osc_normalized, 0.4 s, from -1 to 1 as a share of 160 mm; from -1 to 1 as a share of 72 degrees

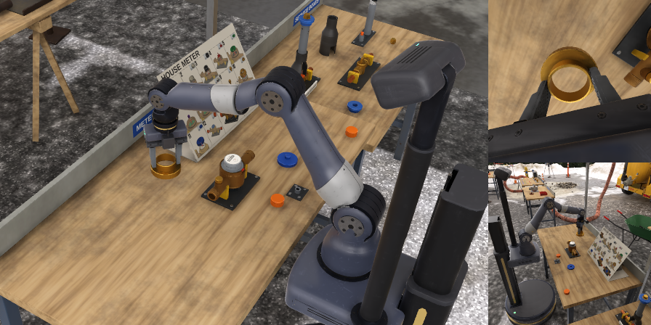R 618 36 142, 1 1 -100, -68 -74 -1, 59. Base. Camera -198 1167 1314, 34 -68 -64, -87 -49 6

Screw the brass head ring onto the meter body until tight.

[-0.315, -0.316, 0.101, 0.000, -0.003, 0.229, 0.12, 0.000, 0.000, 0.000]
